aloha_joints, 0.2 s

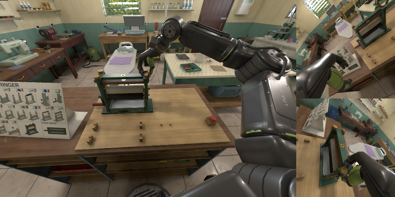R joints 112 46 -90 90 100 -69 10, 539 -164 282, -1 0 -100, 79 61 -1, 18, tips 14 32 123, 24 66 125, 6 64 125, -10 40 62, -21 39 57. L joints 131 82 -84 119 103 -94 26, 352 330 340, 0 0 -100, -97 26 0, 40, tips 14 -20 124, 24 -74 126, 7 -75 125, -10 -40 66, -22 -40 59. Torso joints 431. Base. Head -18 42. Camera 102 -26 527, 70 -24 -67, -32 -95 0
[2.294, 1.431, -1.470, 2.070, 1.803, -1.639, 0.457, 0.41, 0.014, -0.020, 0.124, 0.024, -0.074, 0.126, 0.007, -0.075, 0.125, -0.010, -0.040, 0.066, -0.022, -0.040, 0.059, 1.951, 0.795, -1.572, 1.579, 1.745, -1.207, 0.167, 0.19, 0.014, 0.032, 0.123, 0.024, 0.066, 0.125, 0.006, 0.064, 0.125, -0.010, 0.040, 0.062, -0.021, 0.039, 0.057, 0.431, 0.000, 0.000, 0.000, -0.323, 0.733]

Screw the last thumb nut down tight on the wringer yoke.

[2.293, 1.431, -1.470, 2.070, 1.802, -1.638, 0.457, 0.42, 0.015, -0.019, 0.124, 0.024, -0.074, 0.126, 0.007, -0.075, 0.125, -0.010, -0.040, 0.065, -0.021, -0.040, 0.059, 2.045, 0.759, -1.671, 1.701, 1.502, -1.277, 0.769, 0.03, 0.018, 0.052, 0.116, 0.022, 0.053, 0.121, 0.006, 0.051, 0.120, -0.010, 0.040, 0.060, -0.021, 0.039, 0.055, 0.431, 0.000, 0.000, 0.000, -0.323, 0.733]
